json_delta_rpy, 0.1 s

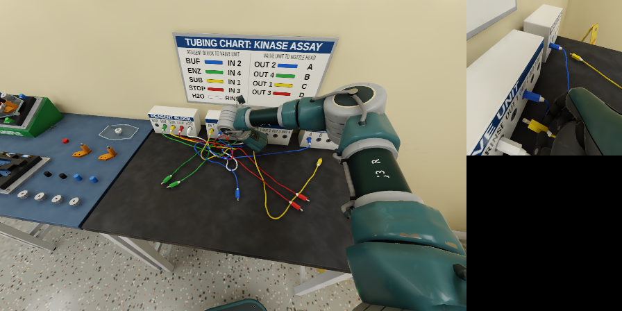R 641 -214 34, 45 -7 -89, -37 -92 -11, 1, tips 18 35 107, 18 57 109, 6 46 62, -10 43 56, -22 42 50. Base. Head -12 46. Camera 133 -19 528, 68 -14 -72, -20 -98 0

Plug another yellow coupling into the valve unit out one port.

{"arm": {"grip": 0.00, "thumb": {"thumb_x": 0.0, "thumb_y": 0.9, "thumb_z": 0.0}, "index": {"index_x": -0.1, "index_y": -1.1, "index_z": -1.0}}}
